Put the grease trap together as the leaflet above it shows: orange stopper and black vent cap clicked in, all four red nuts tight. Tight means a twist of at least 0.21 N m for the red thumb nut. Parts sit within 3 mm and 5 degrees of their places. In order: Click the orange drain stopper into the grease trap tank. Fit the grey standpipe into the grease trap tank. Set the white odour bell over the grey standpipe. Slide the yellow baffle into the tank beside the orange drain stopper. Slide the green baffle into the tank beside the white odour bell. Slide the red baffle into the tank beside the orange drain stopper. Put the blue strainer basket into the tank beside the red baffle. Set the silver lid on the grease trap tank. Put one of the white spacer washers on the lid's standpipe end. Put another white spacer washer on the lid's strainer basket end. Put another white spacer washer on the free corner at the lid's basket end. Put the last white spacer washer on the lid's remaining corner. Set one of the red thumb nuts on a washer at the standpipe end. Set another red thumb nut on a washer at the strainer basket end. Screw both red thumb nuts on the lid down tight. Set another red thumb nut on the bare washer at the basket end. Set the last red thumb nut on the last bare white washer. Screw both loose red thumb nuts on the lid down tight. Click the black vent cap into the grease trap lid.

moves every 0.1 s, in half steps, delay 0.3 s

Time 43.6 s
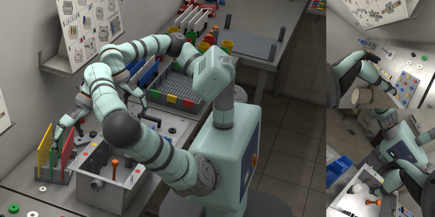C532 R503752647500600498590499457048t513509605i520570606m506570606e536711701 L458732566500600500566500575081t513510603i518411604m503410605e498682514

hold
L502496499
hold
Li501500500
Li502500500m501500500
Lm502500500
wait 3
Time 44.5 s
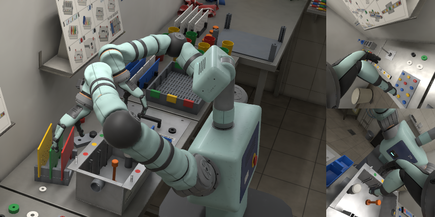C532 R503752647500600498590499457048t513509605i520570606m506570606e536711701 L459732566500600500566499575081t513510603i520411604m505410605e498681513

hold
R515490512 L498500517498508501500t500499500i500504501m500502500
R532482531 L491506539498520501500t500493501i500510501m500507500
R554482555 L484526565500538500500t500488501i500514501m500512500
R573486575 L480548587501554502500t500485501i500512500m500512500
R585492584502500499500 L476560601501560502500t500487500i500511500m500512500
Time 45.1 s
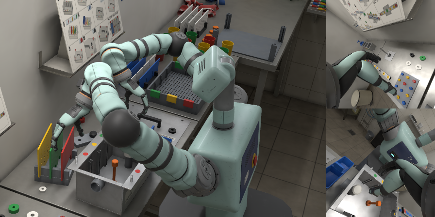C532 R506750650499600498590500457048t513509605i520570606m506570606e540710704 L457733570500600499571500570081t513508604i520416605m505413605e496681516

R589496587 L472566605503560501500t500488500i500511500m500512500
R589498584 L465566605503556501500t500487500i500512500m500512500
R589502582504500498500 L457562604503548501500t500488500i500512500m500512500
R586506581 L449556604503542501500t500489500i500511500m500512500
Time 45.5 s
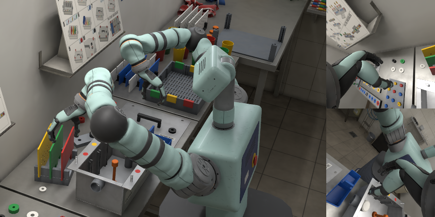C532 R521748665499600498590500457048t513509605i520570606m506570606e554709713 L452744589500600499592501540054t513494605i520429605m505426605e489686524

R579508578 L444552604503536501500t500491500i500506500m500511500
R560510559 L440548601503528501500t500497500i500504500m500505500
R539510536 L440542593504522503500t500496500m500503500
R519506515 L451534566504514503500t501490497i500507498m500505498
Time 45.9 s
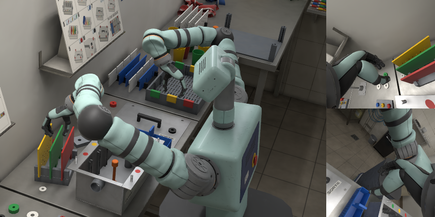C532 R539750684499600499590501456048t513509605i520570606m506570606e580709720 L442757612501600499600500506026t513480605i520443606m505441605e480696539

R505500502 L468526542502508504500t500498500i500501500m500501500
L484512517
R502496495502500499500 L496502502503502501500
L502496499
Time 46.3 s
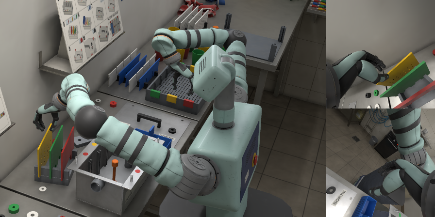C532 R546752691499600499590500456048t513509605i520570606m506570606e593711720 L430767631500600499600500491012t513472603i520449605m505447604e475709558

hold
hold
hold
hold
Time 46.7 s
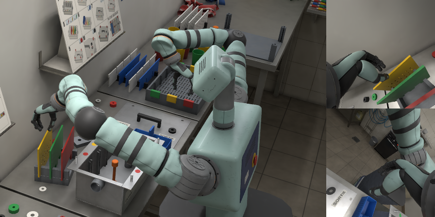C532 R547752691500600500590500456048t513509605i520570606m506570606e592711720 L429768632500600500600500490017t513475605i520446606m505446605e475710559

hold
L502496495
R502496495 L501496493
hold
R500498496
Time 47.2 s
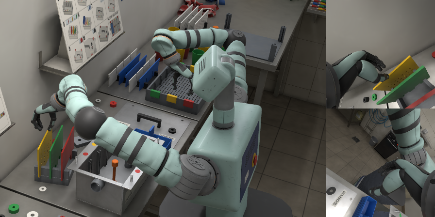C532 R546752691500600500590500456048t513509605i520570606m506570606e592711720 L429768632500600500600500490017t513475605i520446606m505446605e475710559

hold
R501496497
L501504497
L503518496
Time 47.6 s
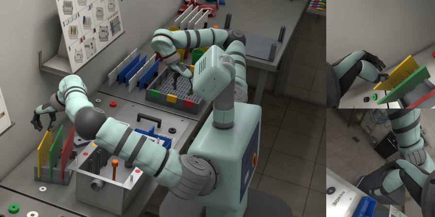C532 R546752691500600500590500456048t513509605i520570606m506570606e592711720 L429768632500600500600500490017t513475605i520446606m505446605e475710558

L503528496
L501528497
L501526497t500495500i500506500m500505500
L501524497
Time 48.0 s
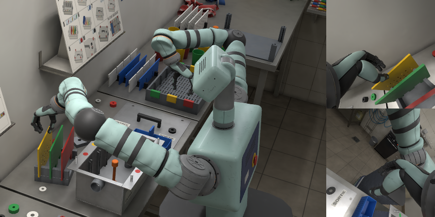C532 R546752691500600500590500456048t513509605i520570606m506570606e592711720 L429772632500600500600500490017t513475605i520446606m505446605e475712559

L503518496t500495500i500506500m500505500
L503506496t500495500i500507500m500505500
Lt500495500i500506500m500505500
Lt500495500i500506499m500505500
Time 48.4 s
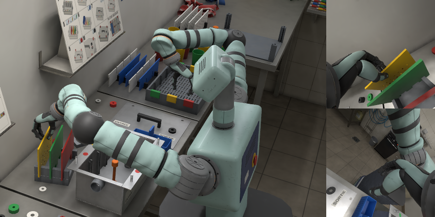C532 R546752691500600500590500456048t513509605i520570606m506570606e592711720 L429778632500600500600500490008t513471605i520452606m505450605e474715559

Lt500498499m500502499
Lt500493497i499505498
Lt501489496i498506498m500503498
hold
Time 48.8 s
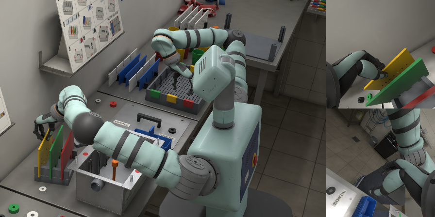C532 R546752691500600500590500456048t513509605i520570606m506570606e592711720 L429778632500600500600500490002t513470606i521455606m505454606e474715559

hold
L501476497t501491497
L501452497
L504434498
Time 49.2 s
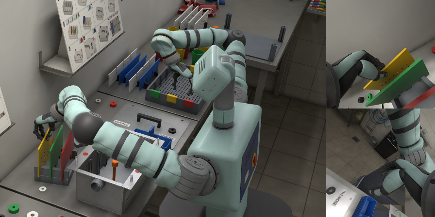C532 R546752691500600500590500456048t513509605i520570606m506570606e592711720 L429778632500600500600500490001t513468605i520455606m506455605e474715559

L504422498
L501402497
L501390497
L503404496
